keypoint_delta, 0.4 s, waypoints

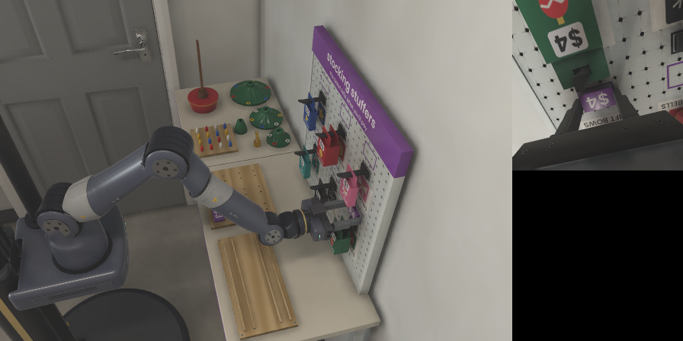R 245 950 793, 97 0 24, -24 0 97, 55. Base. Camera 1177, 0 71 71, 100 0 0

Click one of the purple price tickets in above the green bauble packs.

R497500499498500511502500492 B499500500
